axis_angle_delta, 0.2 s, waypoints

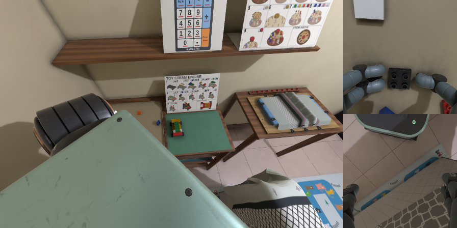R 103 -331 688, 0 -1 -100, 97 26 0, 126, tips 0 -75 146, 12 74 147, -12 74 147. L 145 673 803, -1 0 -100, -68 -73 0, 41, tips 0 30 129, 12 -28 130, -12 -28 130. Base. Head 44 56. Camera 101 51 1685, 40 39 -83, 69 -72 0

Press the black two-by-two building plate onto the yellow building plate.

right position: 0.0 0.0 0.0; thumb: 0.0 0.0 0.0; index: 0.0 0.0 0.0; middle: 0.0 0.0 0.0
left position: -0.1 0.0 -0.1; gripper: 4.2; thumb: 0.0 0.0 0.0; index: 0.0 0.0 0.0; middle: 0.0 0.0 0.0
base: 0.0 0.0 0.0
head: -0.1 0.0
